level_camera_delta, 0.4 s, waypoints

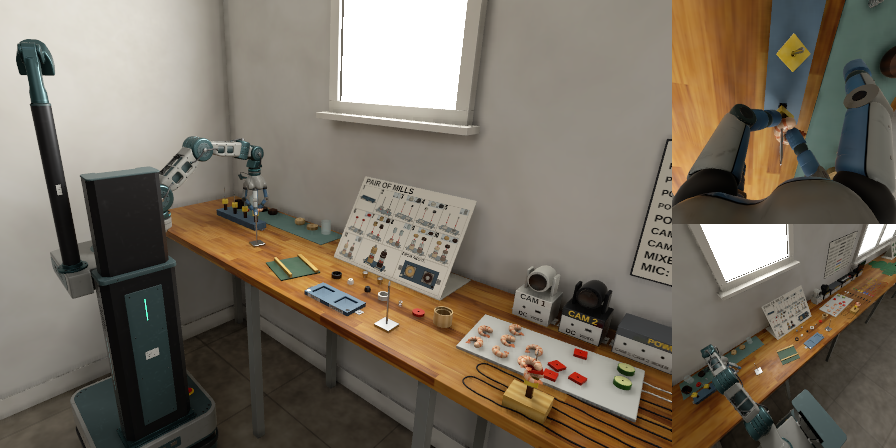R -374 603 1966, 0 100 0, 99 0 16, 16, tips 0 -18 158, 103 0 153, 0 17 157, -102 0 153. Base. Camera 1558, 1 33 94, 100 -2 0

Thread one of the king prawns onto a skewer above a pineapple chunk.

R501485498500500500503t500499500i500500500m500502500r500500500 B500500500
